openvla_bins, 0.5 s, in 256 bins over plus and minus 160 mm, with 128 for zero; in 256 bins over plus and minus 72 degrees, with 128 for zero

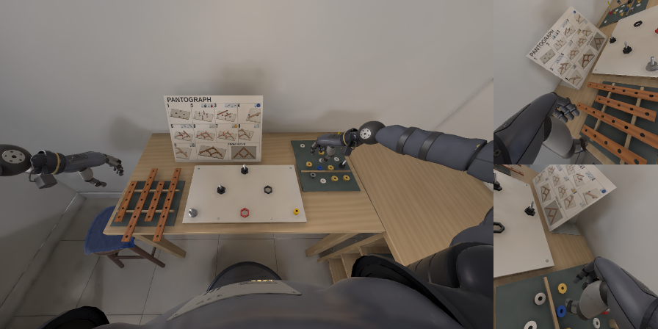R 310 -34 710, 0 61 80, -67 -59 45, 19, tips 15 23 124, 15 71 126, 6 44 74, -10 40 66, -21 39 60. L -475 47 577, 0 61 79, -56 66 -50, 42, tips 15 -18 124, 21 -75 125, 4 -75 125, -12 -76 122, -28 -78 109. Base. Head -9 53. Camera 641, 0 -61 -80

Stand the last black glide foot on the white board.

197 124 131 128 106 100 51 128 128 128 128 128 128 128 128 128 128 128 128 128 128 128 128 128 128 128 128 128 111 128 128 128 128 128 128 128 128 128 128 128 128 128 128 128 128 128 128 128 128
